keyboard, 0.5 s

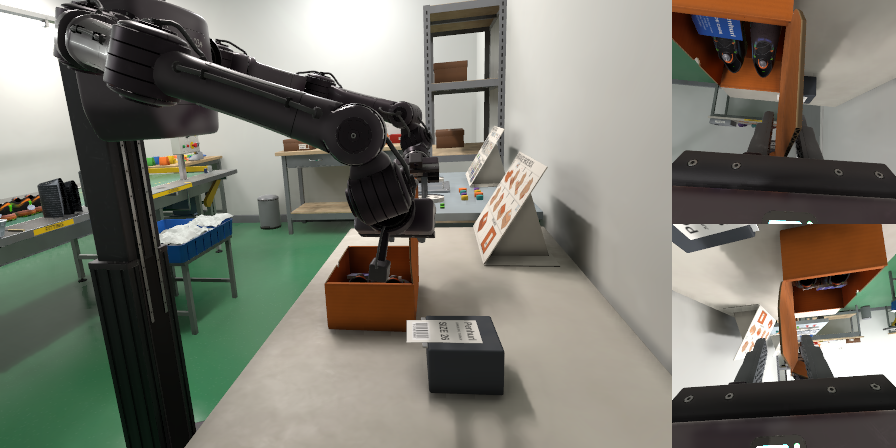R 102 198 712, 27 50 82, -95 0 31, 40. L 178 203 1041, -14 59 -80, 98 0 -18, 24. Base. Camera 1224, -2 23 97, 100 7 0

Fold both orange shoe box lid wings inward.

R> d8 f16 w28 L> d14 f13 w64 k5 q4 j1
